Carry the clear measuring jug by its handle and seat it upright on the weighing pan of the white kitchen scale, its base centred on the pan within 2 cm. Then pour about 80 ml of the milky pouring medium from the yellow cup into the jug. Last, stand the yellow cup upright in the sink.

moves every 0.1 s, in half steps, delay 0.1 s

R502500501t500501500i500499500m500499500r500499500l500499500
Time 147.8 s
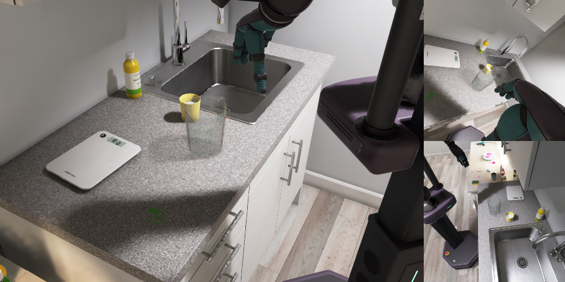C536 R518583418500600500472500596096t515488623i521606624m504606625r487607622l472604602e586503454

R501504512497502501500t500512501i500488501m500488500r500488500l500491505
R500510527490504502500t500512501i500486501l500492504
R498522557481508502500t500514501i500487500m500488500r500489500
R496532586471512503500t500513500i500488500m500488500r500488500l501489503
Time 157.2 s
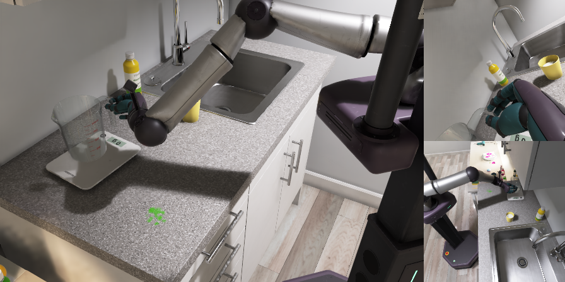C536 R434645492414529542544500590005t515535625i522555626m504555625r488552622l472551609e527577476

R508508497496500503500
R511518497494500504500
R511526497493500505500
R511528497
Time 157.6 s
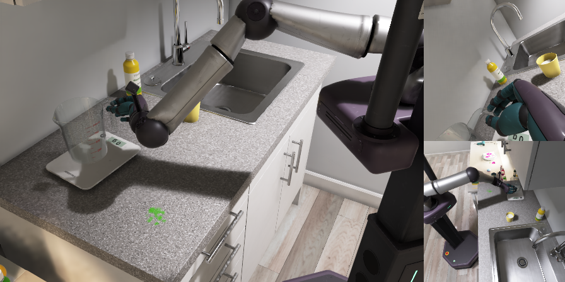C536 R435648491414529541544503590005t515535625i522555626m504555625r488552622l472551609e527579476

R508524497495500504500
R505518498
R504512497
hold
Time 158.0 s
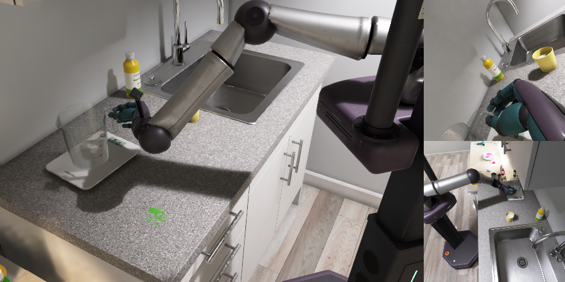C536 R435652491413529541544505590005t515535625i522556626m504555625r488552622l472551609e527581476

hold
R503498499
hold
hold
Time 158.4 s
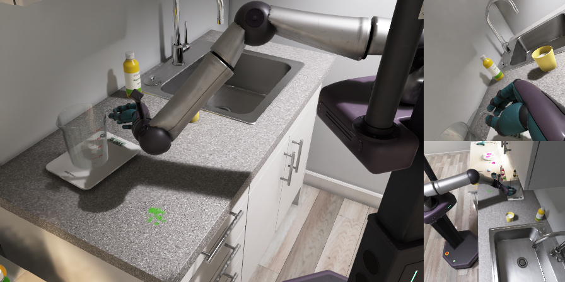C536 R435653491413529541544506590005t515535625i522556626m504555625r488552622l472551609e527581476

R503498499500500500500t502513496i499494498m500497499r500497498
Rt500499500i500499500m500499500r500499500
Rt500498500i500502500m500502500r500502500l500502500
Rt500497500i500504500m500504500r500504500l500505500
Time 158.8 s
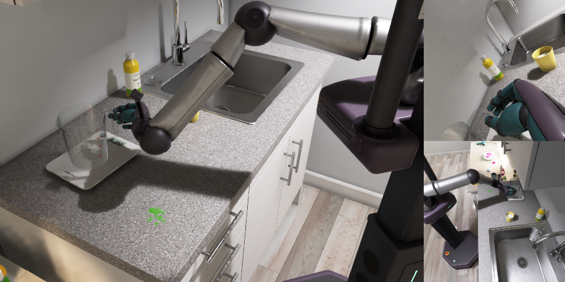C536 R435652491413529541544505590008t516533625i522557626m504556626r488552622l472552609e527581476

Rt500492499i500510499m500507499r500518501l500515500
Rt499488499i500513500m500512500r500519500l500515500
Rt499491499i500509500m500511500r500512499l500510500
Rt500497500l500508500
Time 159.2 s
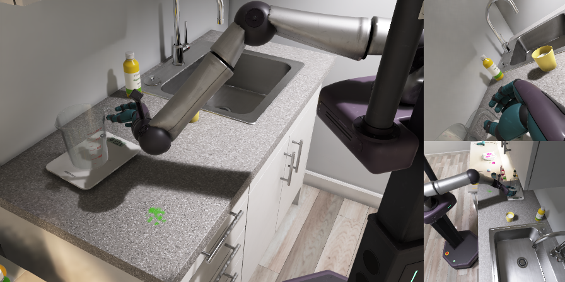C536 R435653491413529541544505590032t515522624i521569626m504569625r487570622l472568609e527581476

Rt500501500
Rt500502500
R506498496
R514496494
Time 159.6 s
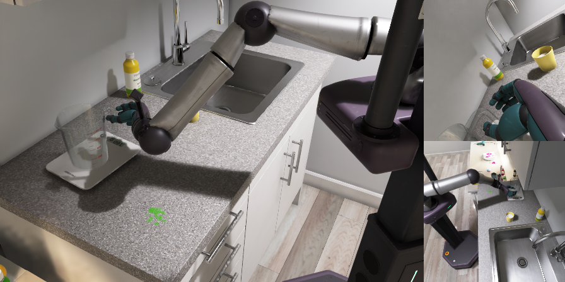C536 R436653491413529541544505590031t515524624i521570626m504570625r487570622l472572609e527581476

R526494489
R540492483
R551488479
R559484481
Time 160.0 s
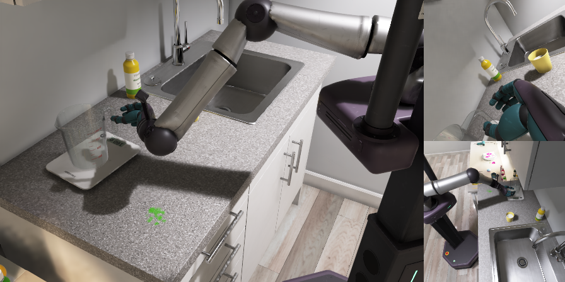C536 R441652489413529540544505590031t515524624i521570626m504570625r487570622l472572609e528578477

R555480485
R546484490
R530488493
hold
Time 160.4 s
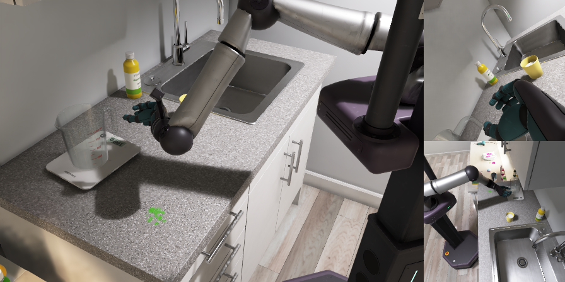C536 R449649487413529540544505590031t515524624i521570626m504570625r487570622l472572609e529573480

hold
hold
R514498512500500496500t500494500i500506500m500506500r500506500l500506500
R529498526497498487500t500482500i500518500m500516500r500517500l500517500
R551496553496496478500t500472500i500528500m500525501r500527500l499522497
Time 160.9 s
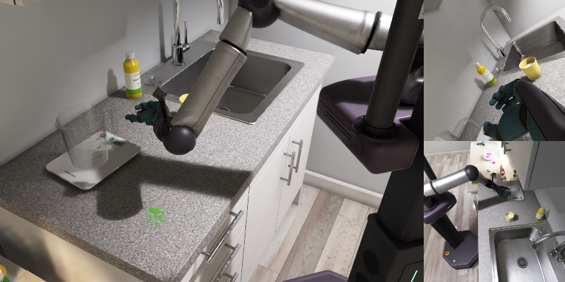C536 R451649487414530540544505590038t515520624i521573626m504574625r487574622l472576610e530571482

R568496573493494470500t500476500i499522500m500521501r500524500l501518495
R579492588491494464500t500485499m500516499r500515499l501512495
R584492590493492461500i500506499l501506498
R586492591491490460500r500502500l500503498
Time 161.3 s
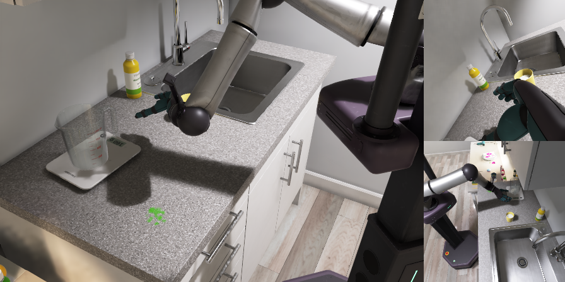C536 R462649500419547536541501591092t515493624i521599626m504600626r487602622l472600605e538559494

R587494589491488460500i500502500
R586498591489488461500
R585504593488486462500
R581512591485484463500
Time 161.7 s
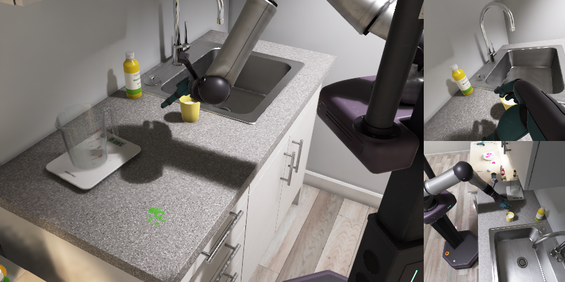C536 R478649516431567527534497594095t515492624i521602626m504602625r487603622l473598605e552547506

R575516586483484467500
R558514566487488473500
R542510546491492482500
R522504523
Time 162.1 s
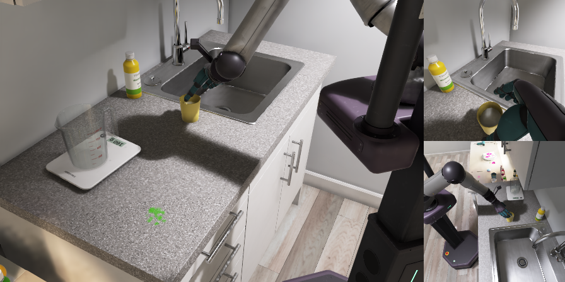C536 R490653530443581515525500597095t515492624i521601626m504602625r487603622l473598605e563541512

R512502508
hold
hold
R500508500t500507500i500498499m500494500r500495500l499498501
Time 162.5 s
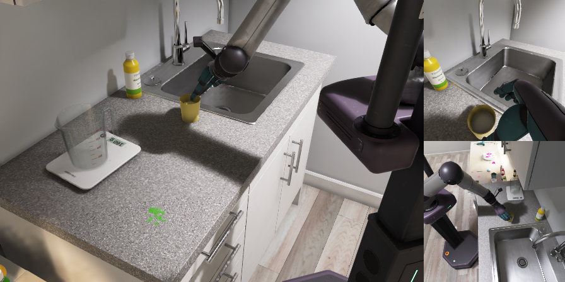C536 R492653532445583514524500597094t515492624i521601626m504602625r487603622l473598606e564541513

R495518502
R487536503t500505500i500500499m500495500r500496500
R482548504500500500500r500497500
R480554503
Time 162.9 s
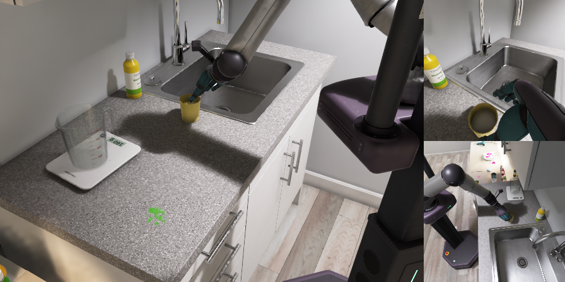C536 R489659533445583513524500597082t515499624i521595627m504596625r487597622l473594607e561546514

R482552504
R485544503t500503501i500507498m500499500
R488538501500500500500t500508501i500505499m500498500
R493526501t500499500i500503498m500499500
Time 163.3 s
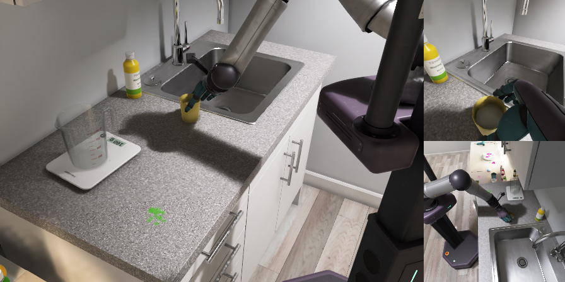C536 R486668533446583513524500597080t515502625i521598626m504595625r487596622l473594607e556553515

R497518501
Ri500498499m500501500
Rt500499500i500501500
Rt500499500i500497500
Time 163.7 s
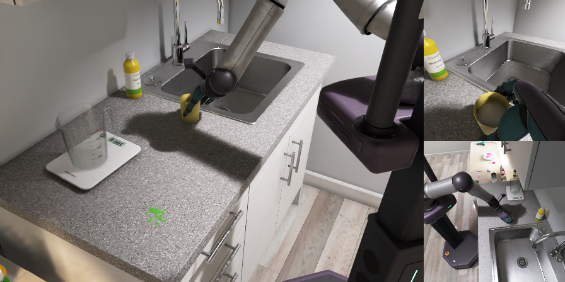C536 R485670534446583513524500597083t515498624i521596625m504595625r487596622l472595607e555556515

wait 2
Rt500505500i501495500m500495500r500495500l500495502
Ri501495500
Ri500495500m500495500r500495500l500495501
Rt500504500i500495500m500495500r500495500l500495500
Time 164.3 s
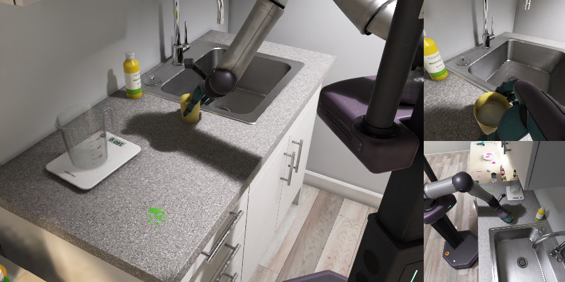C536 R485670534446583513524500597072t515503624i521590625m504591625r487591622l473589609e555556515

Rt500504500i500495500m500495500r500495500l500496500
Rt500504500i500495500m500495500r500495500l500495500
Rt500504500i500495500m500495500r500495500l500494500
Rt500504500i500495500m500495500r500495500l500495500
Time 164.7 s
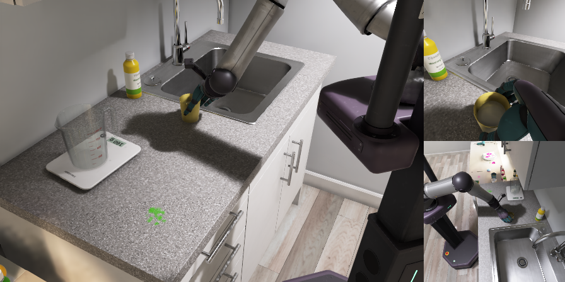C536 R485670534446583513524500597062t515507624i521584625m504584625r487585622l473582609e555556515

Rt500504500i500495500m500495500r500495500l500495500
Rt500499500i499500500m500495500r500495500l500495500
Rt500503500i500499500m501500500r500496500l500500501
Rt500510500i500496500m501500500l500502500
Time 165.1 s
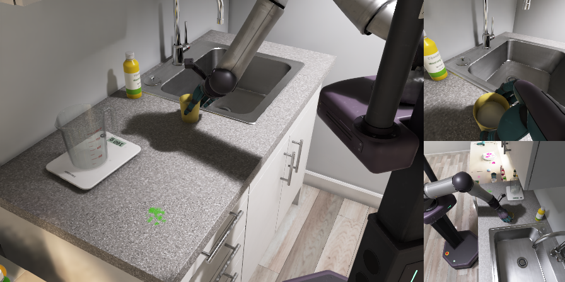C536 R485670534446583513524500597059t515507624i521582625m504581625r488578622l472577609e555556515

Rt501517499i500492500m500498500
Rt501517498i500491499m500496499
R503492499i500489499m500493499r500498500l500499500
R503478499i500488499r500497500l500498500
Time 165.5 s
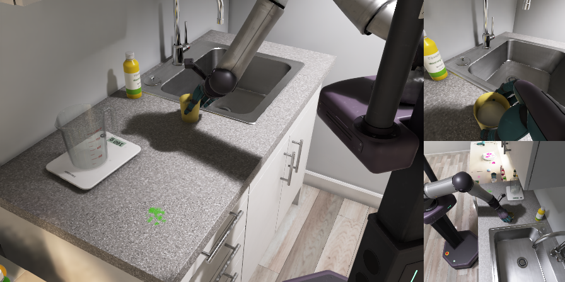C536 R485670534446583513524500597055t515512624i521582625m504582625r488577622l473579609e555556515

R496454495500496500500t501515499
R485426486500490500500i499490499
R472404476500484500500
R458392467500476500500
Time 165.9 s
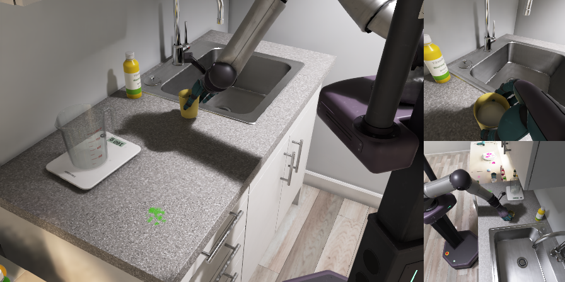C536 R484662533445583512521500598055t515511625i521581625m504580625r488575622l472577609e558547513

R454390463500472500500
R449390460500470500500
R443396457502470501500
R437406452504470500500
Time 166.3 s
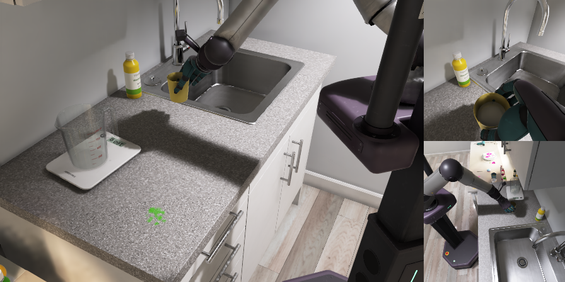C536 R475643526445583502505500600054t515511625i521581625m504580625r488575622l472577609e563535508

R429418446507468499500
R424432438508468497500
R415444434511468497500
R409458428513468496500
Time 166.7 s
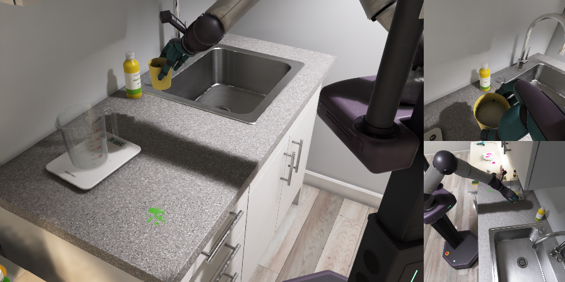C536 R460628515446584495483495598054t515511625i521581625m504580625r488575622l472577609e562531502

R404468424518470496500
R403476421521470495500
R403482421522472493500
R401488422524474492500
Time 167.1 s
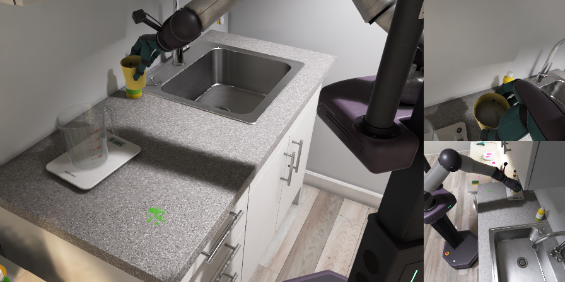C536 R444624503450586494467487593054t515511625i521581625m504580625r488575622l472577609e553536496

R402494420524476492500
R405500422527478491500
R419500434524482492500
R441500449518486496500
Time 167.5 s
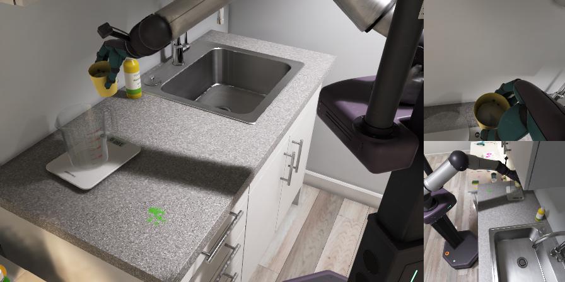C536 R427624490456590501453476585054t515511625i521581625m504580625r488575622l472577609e541546486

R465498468510492498500t501518498i500489499m500494499r500499500l500499500
R486498484504496500500
hold
hold
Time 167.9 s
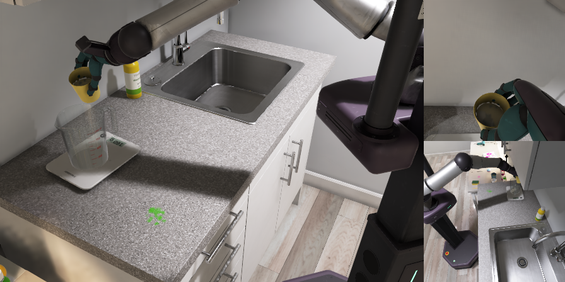C536 R420624484458590504448472581054t515511625i521581625m504580625r488574622l472576609e537550483

R503496499
hold
hold
hold
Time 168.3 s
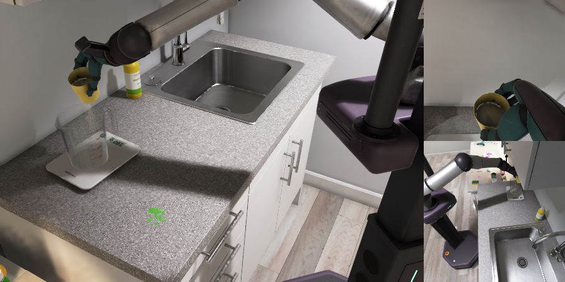C536 R420624485457590504448472581054t515511625i521581625m504580625r488574622l472576609e537550483

hold
hold
hold
hold
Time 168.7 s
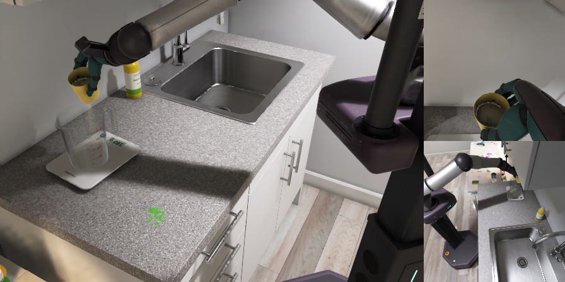C536 R420624485457590504448472581054t515511625i521581625m504580625r488574622l472576609e537550483

hold
hold
R503498499507500499500
R504498497515500497500
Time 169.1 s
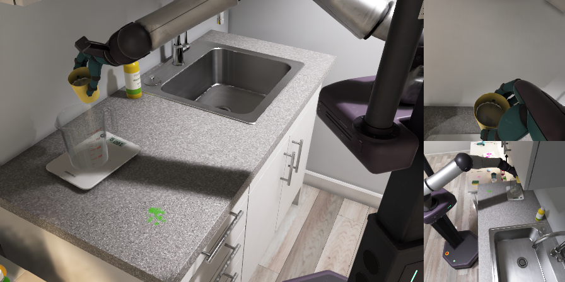C536 R420624485457590504448472581054t515511625i521581625m504580625r488574622l472576609e537550483

R502498496525500495500
R503498495534500495500
R503500495539500495500
R503500495541500494500
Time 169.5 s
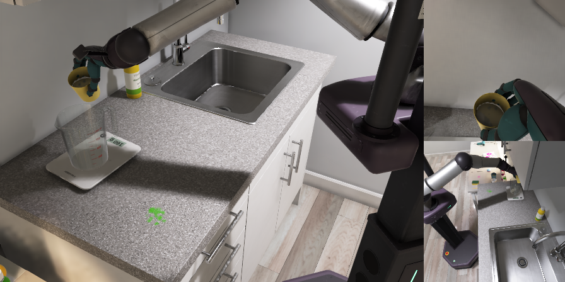C536 R420624485460590518447461575054t515511625i521581625m504580625r488574622l472576609e535551477

R503502495534500495500
R503500495529500497500
R505502496524500497500
R505502496522500496500
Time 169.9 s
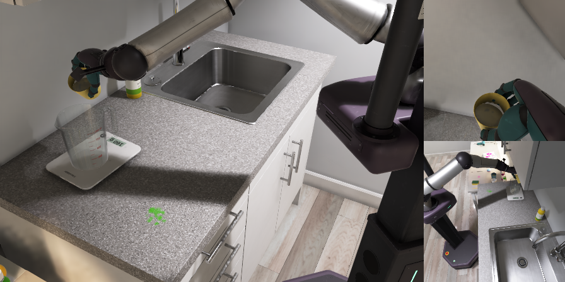C536 R420625485463585538445447565054t515511625i521581625m504580625r488574622l472576609e532554471

R503502495521500498500
R503502495521500498500
R503504495521500498500
R503506495521500498500
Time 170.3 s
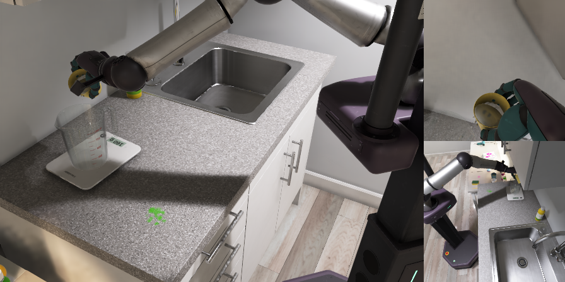C536 R420626485464580547444441558054t515511625i521581625m504580625r488574622l472576609e531556467

R501506494521500498500
R501506494521500498500
R503508495522500496500
R504508493522500496500
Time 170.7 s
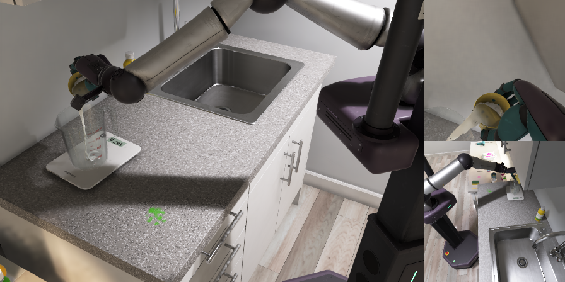C536 R420627484466573559443434549054t515511625i521581625m504580625r488574622l472576609e529560463

R503508495521500498500
R503510495521500498500
R503508495521500498500
R504504493521500498500
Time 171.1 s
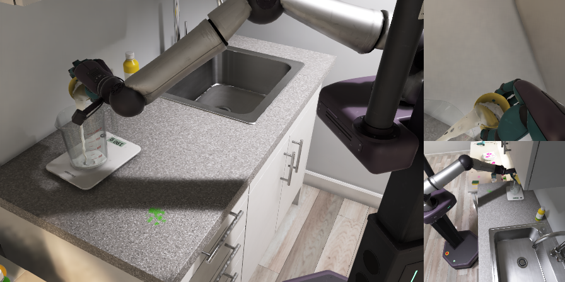C536 R420629484467566568441430540054t515511625i521581625m504580625r488574622l472576609e527565460

R502500492520500497500
R502498492517500497500
R502498496513500497500
R504498497510500498500
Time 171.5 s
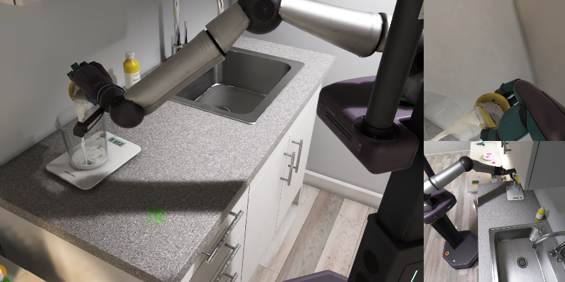C536 R420629483468559574440427533054t515511625i521581625m504580625r488574622l472576609e527568457

R504498497
hold
hold
hold
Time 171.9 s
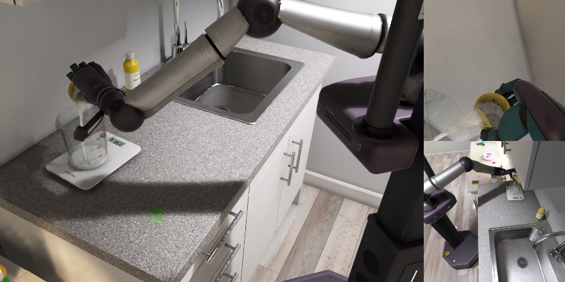C536 R420629483469557576440426530054t515511625i521581625m504580625r488574622l472576609e526569456

R504498502495500502500
R504498505487500503500
R504494506478500504500
R504490506470500505500
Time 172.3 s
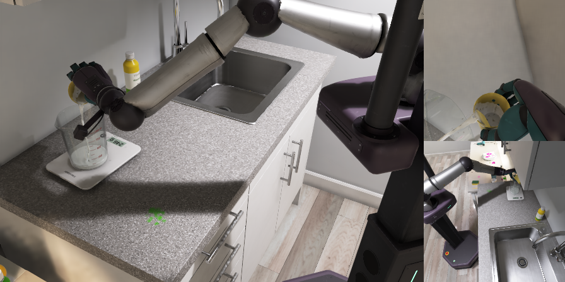C536 R420629483468561572440428535054t515511625i521581625m504580625r488574622l472576609e527567458

R504482509463500506500
R506480510459500506500
R506476510456500507500
R504478509453500508500
